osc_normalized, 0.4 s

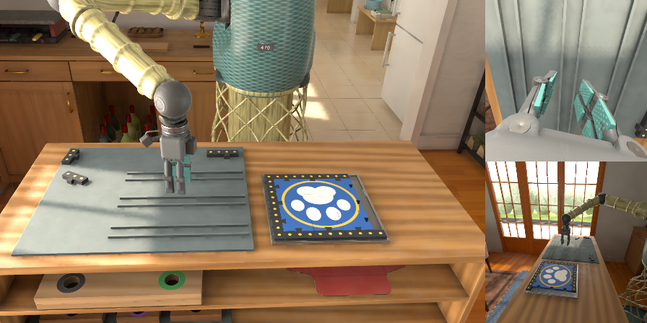R 768 -223 80, 0 0 -100, -99 12 0, 44. Base. Camera 1680 -42 725, -85 -1 -53, -3 100 2

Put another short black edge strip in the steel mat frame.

[-0.147, -0.555, 0.003, 0.005, -0.004, -0.113, 0.21, 0.000, 0.000, 0.000]
